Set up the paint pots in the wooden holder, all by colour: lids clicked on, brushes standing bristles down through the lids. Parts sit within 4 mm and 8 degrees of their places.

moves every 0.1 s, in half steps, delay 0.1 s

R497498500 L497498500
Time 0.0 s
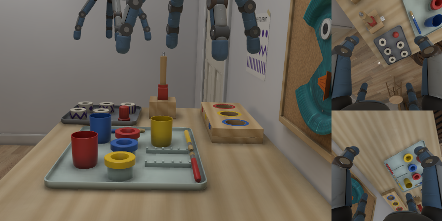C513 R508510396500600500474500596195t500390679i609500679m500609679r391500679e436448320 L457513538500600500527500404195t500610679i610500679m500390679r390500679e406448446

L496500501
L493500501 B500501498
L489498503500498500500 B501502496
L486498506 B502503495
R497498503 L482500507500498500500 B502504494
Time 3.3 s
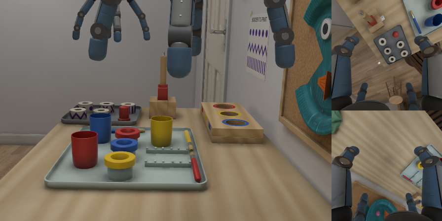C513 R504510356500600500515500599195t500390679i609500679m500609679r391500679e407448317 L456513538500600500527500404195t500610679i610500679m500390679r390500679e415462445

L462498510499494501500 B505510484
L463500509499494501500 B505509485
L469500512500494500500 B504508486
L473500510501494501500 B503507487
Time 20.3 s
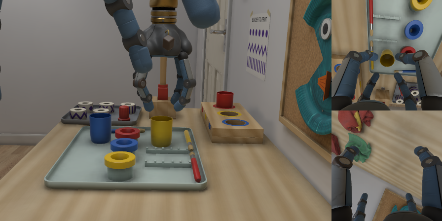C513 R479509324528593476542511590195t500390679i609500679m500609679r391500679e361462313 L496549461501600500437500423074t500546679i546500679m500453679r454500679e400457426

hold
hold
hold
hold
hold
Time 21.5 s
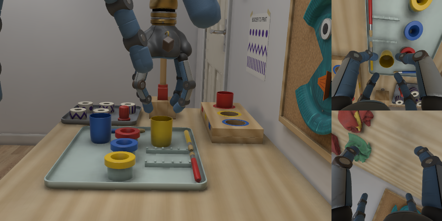C513 R479509324528593476542511590195t500390679i609500679m500609679r391500679e361462313 L496549461500600500437500423074t500546679i546500679m500453679r454500679e400457426

L499542501t500494498i492500498m500508498r508500498
L500538500500500500500t500499500i499500500m500501500r501500500
L499530501t500497499i496500499m500504499r504500499
L497520503t500500501i501500501m500499501r499500501
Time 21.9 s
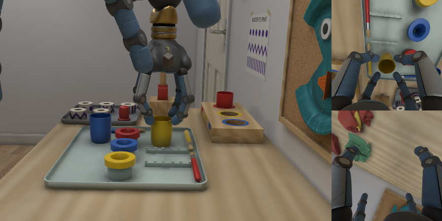C513 R479509324528593476542511590195t500390679i609500679m500609679r391500679e361462313 L496558461499600500437500423063t500541678i541500678m500459678r459500678e401459429

L497510503t500499500i497500500m500503500r503500500
Lt500502501i502500501m500499501r499500501
Lt500501500i501500500
Lt500498500i498500500m500502500r502500500
Lt500495500i496500500m500505500r505500500
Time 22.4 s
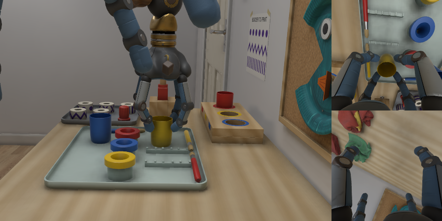C513 R479509324528593476542511590195t500390679i609500679m500609679r391500679e361462313 L496561461500600500437500423063t500542679i541500679m500459679r459500679e401460430

Li496500500
Lt500496500i496500500m500505500r505500500
Lt500496500i496500500r504500500
Lt500499500i499500500r502500500
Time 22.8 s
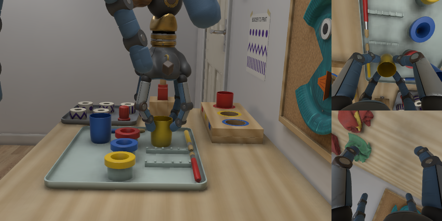C513 R479509324528593476542511590195t500390679i609500679m500609679r391500679e361462313 L496561461500600500437500423053t500537679i537500679m500464679r464500679e401460430

Lt500497499i495500498m500506498r506500498
Lt500494497i491500496m500510496r510500496
Lt500493497i489500496m500511495r511500495
Lt500493497i490500496
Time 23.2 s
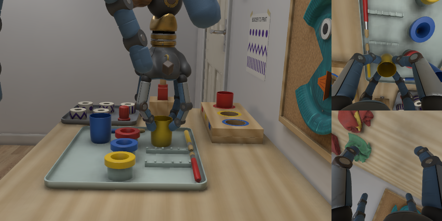C513 R479509324528593476542511590195t500390679i609500679m500609679r391500679e361462313 L496561461500600500437500423047t500534678i534500678m500467678r467500678e401460430

hold
hold
L509476511500502500500
L521456524
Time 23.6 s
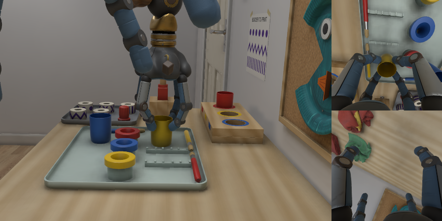C513 R479509324528593476542511590195t500390679i609500679m500609679r391500679e361462313 L496560462500600500436500423047t500534678i534500678m500468678r467501678e401460430

L544456544500504500500
L566468562500504500500e578490526
L574480573500504500500e592488537
L577486576499504499500e591488545
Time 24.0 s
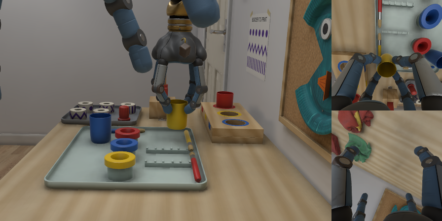C513 R479509324528593476542511590195t500390679i609500679m500609679r391500679e361462313 L508552472499600500434500425047t500534678i534500678m500468678r467501678e412458433

L577488573499504499500e588486550
L576488572500504497500e587482554
L576488572500504497500e585478559
L576488572500504497500e585476564
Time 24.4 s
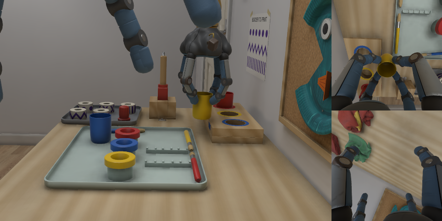C513 R479509324528593476542511590195t500390679i609500679m500609679r391500679e361462313 L526550489499600500432499427047t500534678i534500678m500468678r467501678e432455444

L577490573500504497500e584472571
L574492570500504497500e580468576
L557500556
L538506538500502497500
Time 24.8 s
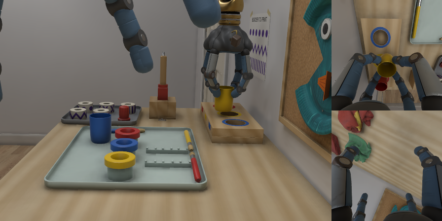C513 R479509324528593476542511590195t500390679i609500679m500609679r391500679e361462313 L542548504499600500430499429047t500534678i534500678m500468678r467501678e450449460

L519504518500502497500
L504498504
hold
hold
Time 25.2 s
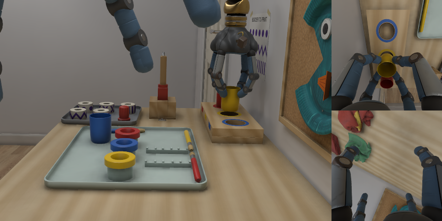C513 R479509325528593476542511590195t500390679i609500679m500609679r391500679e361462313 L546549508500600500429500430047t500534678i534500678m500468678r467501678e455447467

hold
L499500501
hold
hold
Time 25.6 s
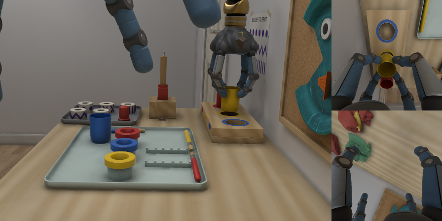C513 R479509324528593476542511590195t500390679i609500679m500609679r391500679e361462313 L546549508500600500429500430047t500534678i534500678m500468678r467501678e455447467

hold
hold
hold
hold
L497498500
Li491501496m499509496r509500496
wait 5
L499504501
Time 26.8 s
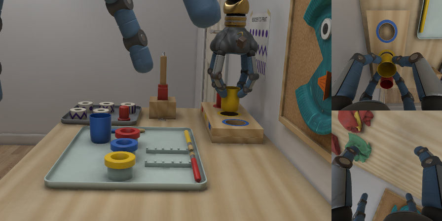C513 R479509324528593476542511590195t500390679i609500679m500609679r391500679e361462313 L546549507500600500429500430047t500534678i534500678m500468678r467501678e455447467

L497512503
L497520503
L497526503
L497518500
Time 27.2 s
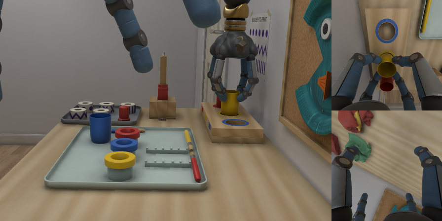C513 R479509324528593476542511590195t500390679i609500679m500609679r391500679e361462313 L546553508500600500429500429047t500534678i534500678m500468678r467501678e455447468

hold
hold
hold
L496506501
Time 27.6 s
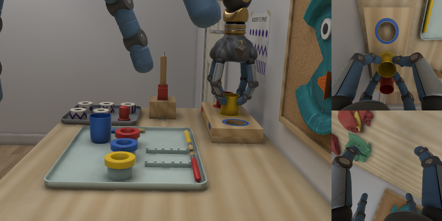C513 R479509324528593476542511590195t500390679i609500679m500609679r391500679e361462313 L546555507500600500429500430047t500534678i534500678m500468678r467501678e455448470

L497512503
L497512503
L499510501t500495498i493500498m499507498r507500498
Lt500498499i498500499m500502499r502500499
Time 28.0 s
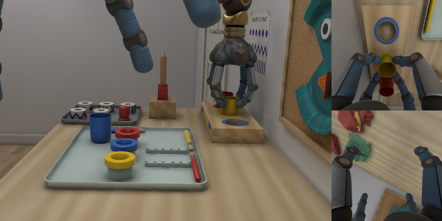C513 R479509324528593476542511590195t500390679i609500679m500609679r391500679e361462313 L546557508500600500429500430047t500534678i534500678m500468678r467501678e455448471

Lt500501500i501500500m500499500r499500500
Lt500501500i501500500r499500500
Lt500502500i502500500m500499500r498500500
Lt500502500i502500500m500498500r498500500
Lt500505500i504500500m500494500r495500500
Lm500494500r495500500
Li503500500r495499500
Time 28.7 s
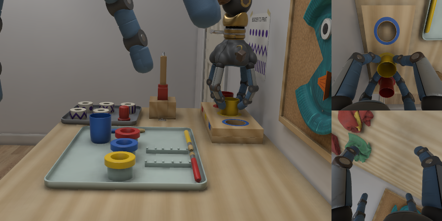C513 R479509324528593476542511590195t500390679i609500679m500609679r391500679e361462313 L546558507500600500429500430055t500538678i538500678m500464678r463501678e455448472

Li502500501m500497501
Li502500501
hold
Lt500501501
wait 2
L493474499500504500500t500505500i505500500m500495500r495500501
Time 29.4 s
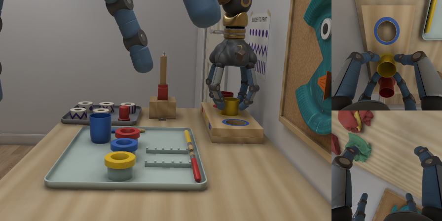C513 R479509324528593476542511590195t500390679i609500679m500609679r391500679e361462313 L546558507500600500429500430064t500542679i541500679m500459679r458500678e455448471

L483450494500506500500
L455450481500508500500r496500500e466508438
L425464468500512500500i502500500
L411480460500512500500
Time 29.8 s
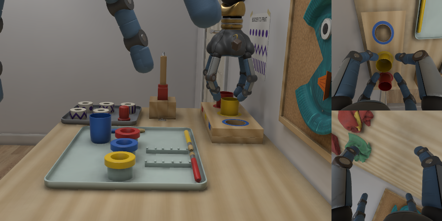C513 R479509325528593475542511590195t500390679i609500679m500609679r391500679e361462313 L542550506501600500426500433073t500546679i546500679m500454679r454500679e450450462

L405494457500510503500
L405500457500510503500e418532450
L405500457500510503500e415528453
L404500458499510504500e412528461
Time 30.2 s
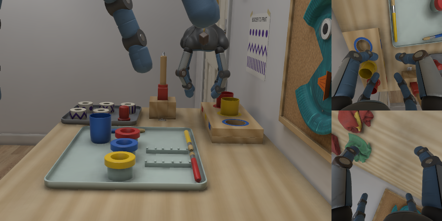C513 R479509324528593476542511590195t500390679i609500679m500609679r391500679e361462313 L522547496502600500421501439074t500547679i547500679m500454679r454500679e430458447

L402500457499510504500e409524467
L402500457500510503500e408520471
L405500457500510503500e408514471
L404500458499510504500e411508474
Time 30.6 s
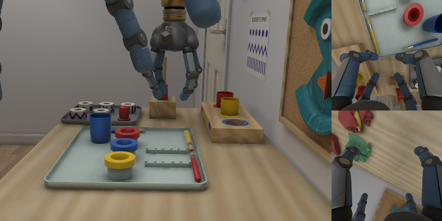C513 R479509324528593476542511590195t500390679i609500679m500609679r391500679e361462313 L501547486501600501416501446074t500547679i547500679m500454679r454500679e407464439

L403500455499510504500e411502474
L405500457500510503500e411496471
L405500457500510503500e412488470
L405500457499510504500
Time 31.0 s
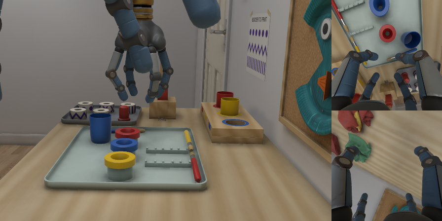C513 R479509324528593476542511590195t500390679i609500679m500609679r391500679e361462313 L480546476501600501412501452074t500547679i547500679m500454679r454500679e385465432

L408502460499510504500
L428510468500508503500
L450516479500506503500
L473512490
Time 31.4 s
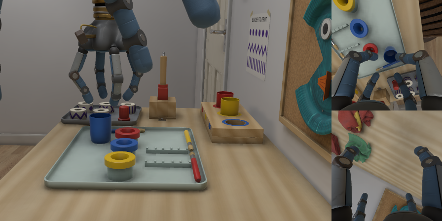C513 R479509324528593476542511590195t500390679i609500679m500609679r391500679e361462313 L462547467501600500409501459074t500547679i547500679m500454679r454500679e366461427

L491504497
hold
hold
hold
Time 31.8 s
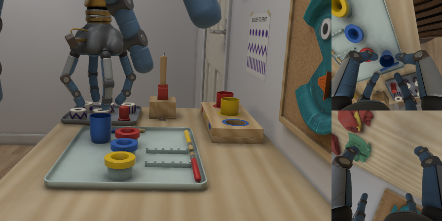C513 R479509324528593476542511590195t500390679i609500679m500609679r391500679e361462313 L459549465500600500408500460074t500547679i547500679m500454679r454500679e364460426

hold
hold
hold
hold
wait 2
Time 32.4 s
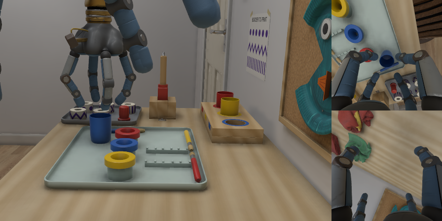C513 R479509324528593476542511590195t500390679i609500679m500609679r391500679e361462313 L459549465500600500408500460074t500547679i547500679m500454679r454500679e364460426

L500500503
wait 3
L497520503499500499500t500495500i495500500m500505500r504500500
L497540503
L497544503t500498499i497500499m500503499r502500499
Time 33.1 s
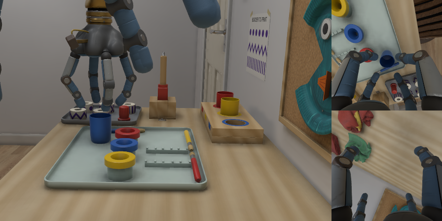C513 R479509324528593476542511590195t500390679i609500679m500609679r391500679e361462313 L459551465500600500408500460071t500545679i546500679m500455679r454500679e364461427

L499538501t500495498i493500497m500508497r507500498
L499530501t500499500i499500500m500501500r501500500
L500522503m500499501r500500501
L497510503
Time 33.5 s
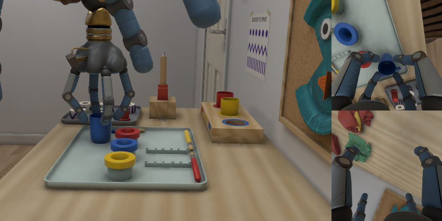C513 R479509324528593476542511590195t500390679i609500679m500609679r391500679e361462313 L459559465500600500408500460059t500540678i539500677m500461678r460500677e365462429

L497502503
hold
Lt500498500i498500500m500503500r502500500
Lt500495500i495500500m500505500r504500500
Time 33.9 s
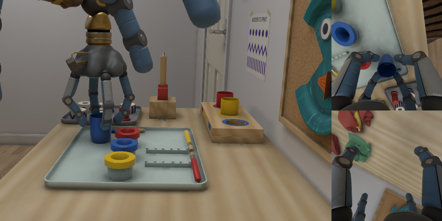C513 R479509324528593476542511590195t500390679i609500679m500609679r391500679e361462313 L459561466500600500408500460063t500541679i541500679m500459679r458500679e365463429

Lm500505500r504500500
Lt500495500i495500500m500505500r504500500
Lt500496500i496500500m500504500r504500500
Lt500499500i500499500m500501500r501500500
